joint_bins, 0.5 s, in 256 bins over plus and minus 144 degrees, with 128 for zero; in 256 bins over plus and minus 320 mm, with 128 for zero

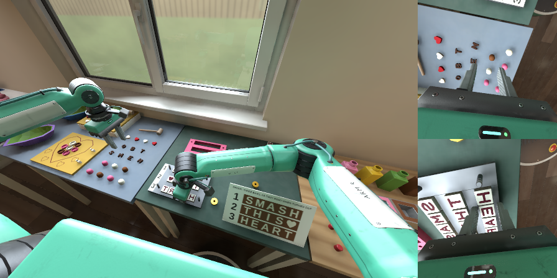R joints 77 -2 -97 106 -108 80 23, 364 172 29, 1 14 -99, -100 8 0, 37. L joints 120 85 -113 118 95 -94 -62, 446 469 191, 1 0 -100, -100 8 -1, 40. Torso joints 590. Base. Camera 135 21 586, 71 16 -69, 22 -97 0

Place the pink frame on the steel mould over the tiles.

131 129 131 122 133 130 119 85 128 128 128 128 128 128 128 92 128 128 128 128
